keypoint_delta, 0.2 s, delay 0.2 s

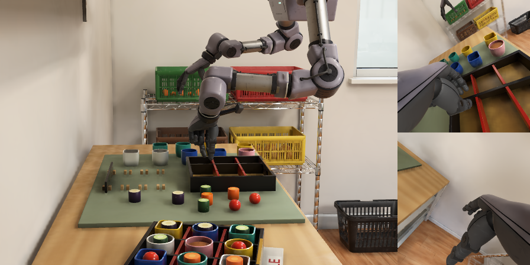R -18 288 2300, 0 100 0, -100 0 -7, 96, tips 15 -12 123, 26 105 124, 5 106 125, -16 106 122, -40 102 103. L 33 393 1624, 5 100 2, 29 1 -96, 19, tips 15 -30 124, 22 -64 125, 5 -64 125, -11 -40 66, -27 -38 60. Base. Camera 478, 0 20 98, 100 0 0

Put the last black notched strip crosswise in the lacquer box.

R500500500 L428501487504500509486500491t500500500i499501501m500501500l500500500 B500500500
